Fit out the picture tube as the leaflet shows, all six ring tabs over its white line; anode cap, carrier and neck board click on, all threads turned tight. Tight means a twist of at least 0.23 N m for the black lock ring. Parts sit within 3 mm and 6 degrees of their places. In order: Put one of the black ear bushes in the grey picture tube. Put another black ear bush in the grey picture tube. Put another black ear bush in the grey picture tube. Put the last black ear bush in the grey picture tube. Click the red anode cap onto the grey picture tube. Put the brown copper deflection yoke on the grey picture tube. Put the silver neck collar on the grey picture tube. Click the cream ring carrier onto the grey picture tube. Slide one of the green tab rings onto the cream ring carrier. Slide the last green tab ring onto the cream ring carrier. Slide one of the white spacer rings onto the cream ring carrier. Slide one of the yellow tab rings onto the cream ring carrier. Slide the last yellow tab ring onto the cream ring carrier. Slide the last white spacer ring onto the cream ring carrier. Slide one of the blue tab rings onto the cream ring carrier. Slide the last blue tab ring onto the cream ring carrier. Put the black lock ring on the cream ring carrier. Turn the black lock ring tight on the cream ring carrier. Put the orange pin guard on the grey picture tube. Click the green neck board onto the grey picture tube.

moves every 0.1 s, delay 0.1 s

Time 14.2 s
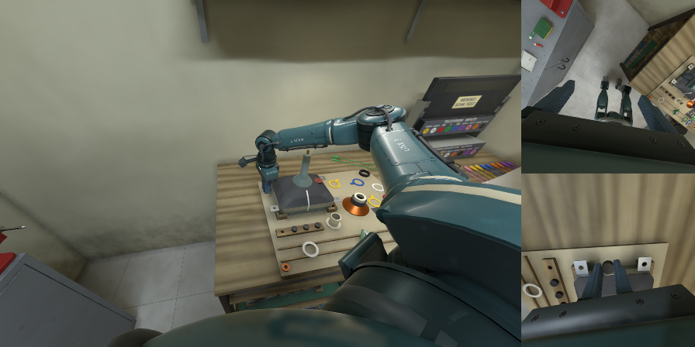C539 R504623378500600500468500595020e565540340 L396508300500600499582500557110e414479232 E466539

R506504543500511500500
R507506531501508500500
R506508519501505500500
R503505509
R501502503
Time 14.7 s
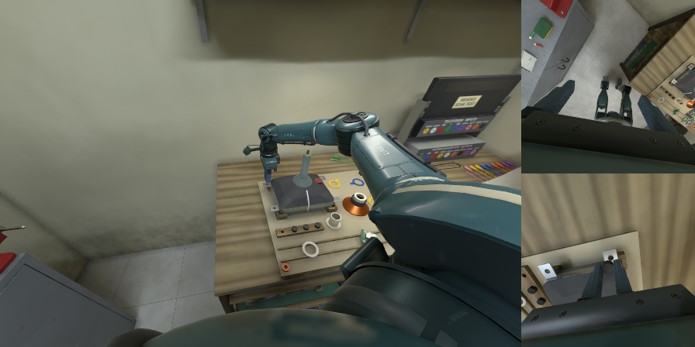C539 R506625395500600500482500598020e554544342 L396508300500600499582500557110e414479232 E466539

hold
hold
R499504501
R499507502
R499510502
R500511501
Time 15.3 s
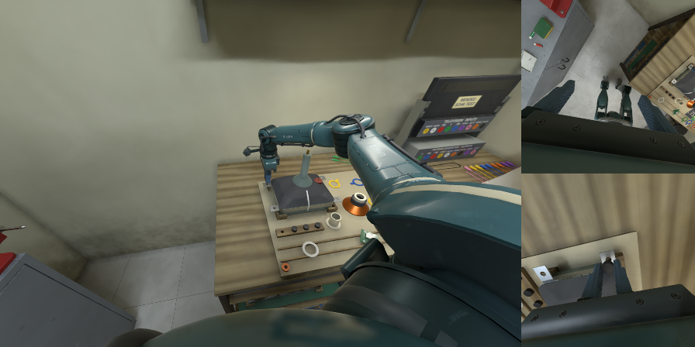C539 R506627396500600500482500598020e553546343 L396508300500600499582500557110e414479232 E466539

R500512500
R500511500
R500508500
R500505500
hold
